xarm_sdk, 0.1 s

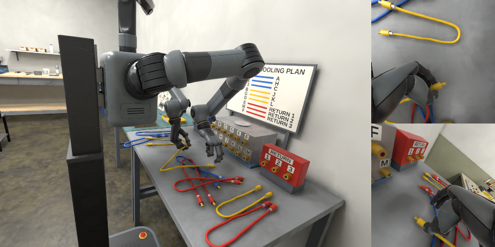R 401 -141 887, 5 -5 -100, 4 -100 5, 48, tips 17 14 123, 26 79 125, 6 79 124, -13 40 67. L 358 30 876, 50 -65 -57, 34 -46 82, 7, tips 17 -37 121, 25 -63 124, 6 -59 123, -14 -43 57. Base. Camera -91 -737 1279, 46 83 -30, 88 -46 8
right.set_servo_cartesian([401.5, -140.8, 887.0, 177.1, -2.6, 2.2])
right.set_gripper_position(426)
right.move_thumb(17.0, 14.4, 123.5)
right.move_index(26.5, 79.0, 124.7)
right.move_middle(5.6, 79.0, 124.2)
right.move_ring(-13.1, 40.2, 66.9)
left.set_servo_cartesian([358.1, 29.7, 876.4, 125.0, -0.2, 37.1])
left.set_gripper_position(63)
left.move_thumb(16.7, -37.3, 121.1)
left.move_index(25.0, -63.0, 123.9)
left.move_middle(5.6, -58.9, 123.2)
left.move_ring(-13.5, -42.5, 56.7)
base.move(0.0, 0.0, 0.0)

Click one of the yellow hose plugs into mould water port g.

right.set_servo_cartesian([402.3, -140.8, 886.7, 176.9, -2.7, 2.1])
right.set_gripper_position(428)
right.move_thumb(17.3, 14.3, 123.2)
right.move_index(26.6, 78.6, 124.8)
right.move_middle(5.6, 78.6, 124.4)
right.move_ring(-13.1, 40.1, 66.9)
left.set_servo_cartesian([357.3, 29.2, 876.0, 125.1, -0.1, 36.9])
left.set_gripper_position(0)
left.move_thumb(21.6, -62.3, 110.0)
left.move_index(24.0, -46.5, 117.9)
left.move_middle(5.6, -47.7, 117.4)
left.move_ring(-13.4, -42.5, 56.7)
